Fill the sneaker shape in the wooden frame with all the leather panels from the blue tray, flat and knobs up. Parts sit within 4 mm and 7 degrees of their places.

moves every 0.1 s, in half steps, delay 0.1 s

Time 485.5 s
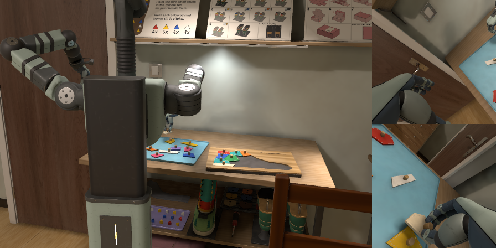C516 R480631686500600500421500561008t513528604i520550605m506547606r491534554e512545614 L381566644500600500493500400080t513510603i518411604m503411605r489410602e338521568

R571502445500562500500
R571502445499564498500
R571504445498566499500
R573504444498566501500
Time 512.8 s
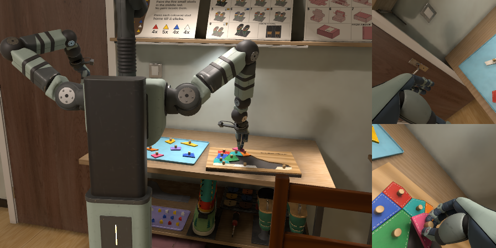C516 R568632620500600500542500591007t513531605i520552605m505549605r491534553e559520567 L382566643500600500493500400080t513510603i518411604m503411605r489410602e338521568

R606498443502458499500e521524487
R606498443502458499500
R606500443502458499500
R600502444500462500500
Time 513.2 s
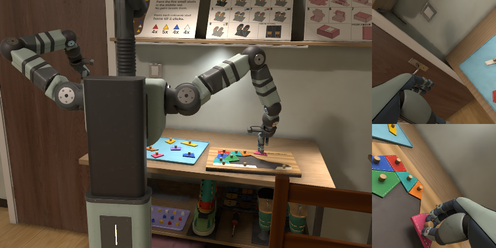C516 R595632606500600501507499600007t513531605i520552605m505549605r491534553e564525561 L381567644500600500493500400080t513510603i518411604m503411605r489410602e338521568

R583510452500468500500
R568518463500474500500
R544524474500482500500
R524526484501490498500
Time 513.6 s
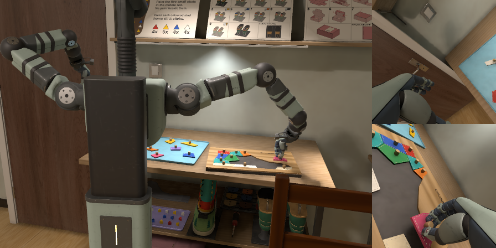C516 R612635596500600500484500599007t513531605i520552605m505549605r491534553e573540553 L382566643500600500493500400080t513510603i518411604m503411605r489410602e338521568

R510520493
R501512498
hold
hold
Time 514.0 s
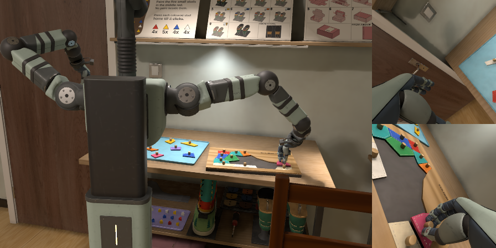C516 R614640595501600501481499598007t513531605i520552605m505549605r491534553e575547551 L382566643500600500493500400080t513510603i518411604m503411605r489410602e338521568

R498498501500500500500
hold
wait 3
R498496499
R495496497
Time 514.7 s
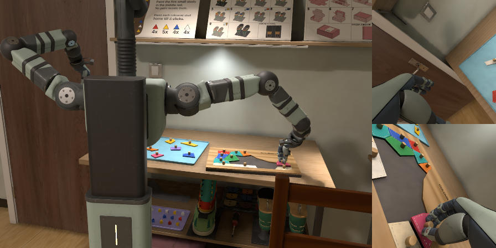C516 R614640595501600501481500598007t513531605i520552605m505549605r491534553e575547551 L382566643500600500493500400080t513510603i518411604m503411605r489410602e338521568

R495496497
hold
R498498499
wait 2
R497500497499498498500
